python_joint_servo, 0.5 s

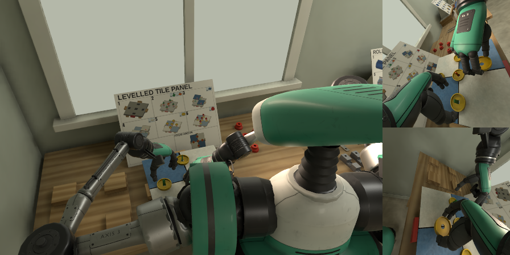R joints 115 4 -107 114 -108 40 -131, 289 196 104, 1 0 -100, 27 96 0, 45, tips 16 14 125, 24 74 126, 7 75 125, -10 42 58, -21 40 52. L joints 118 109 -111 133 99 -60 -24, 356 316 122, 0 1 -100, -71 71 0, 64, tips 15 -7 124, 23 -86 126, 6 -86 125, -10 -40 66, -21 -39 59. Torso joints 251. Base. Camera -300 258 798, 80 -5 -60, -6 -100 0
right.servo_j([2.009, 0.072, -1.870, 1.991, -1.887, 0.691, -2.291])
right.gripper.move(0.045)
right.move_thumb(0.016, 0.014, 0.125)
right.move_index(0.024, 0.074, 0.126)
right.move_middle(0.007, 0.075, 0.125)
right.move_ring(-0.010, 0.042, 0.058)
right.move_little(-0.021, 0.040, 0.052)
left.servo_j([2.067, 1.910, -1.930, 2.314, 1.722, -1.055, -0.423])
left.gripper.move(0.064)
left.move_thumb(0.015, -0.007, 0.124)
left.move_index(0.023, -0.086, 0.126)
left.move_middle(0.006, -0.086, 0.125)
left.move_ring(-0.010, -0.040, 0.066)
left.move_little(-0.021, -0.039, 0.059)
torso.move(0.251)
base.move(0.000, 0.000, 0.000)

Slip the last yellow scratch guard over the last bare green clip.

right.servo_j([2.005, 0.072, -1.871, 1.992, -1.891, 0.687, -2.293])
right.gripper.move(0.031)
right.move_thumb(0.016, 0.023, 0.124)
right.move_index(0.024, 0.071, 0.125)
right.move_middle(0.006, 0.071, 0.124)
right.move_little(-0.021, 0.040, 0.053)
left.move_middle(0.006, -0.087, 0.125)
